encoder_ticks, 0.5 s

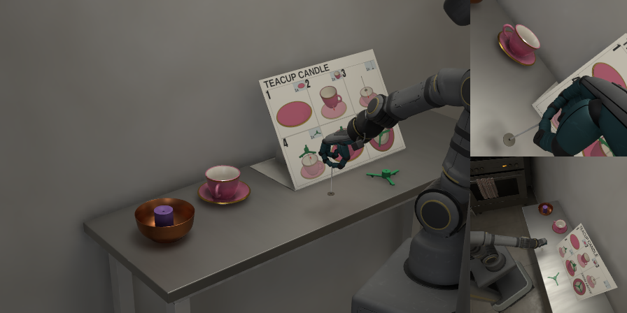R joints 2 -18 -26 139 27 18 -46, 393 -127 112, 12 -1 -99, 99 -12 12, 0, tips 15 32 90, 16 43 91, 5 37 58. Torso joints 462. Base. Camera -409 1404 940, 53 -74 -42, -82 -57 -2
2076,1840,1751,3628,2355,2258,1521,0,15,32,90,16,43,91,5,37,58,462,0,0,2048

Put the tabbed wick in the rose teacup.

2132,1828,1825,3576,2298,2320,1607,0,14,33,90,16,42,91,5,37,58,462,0,0,2048
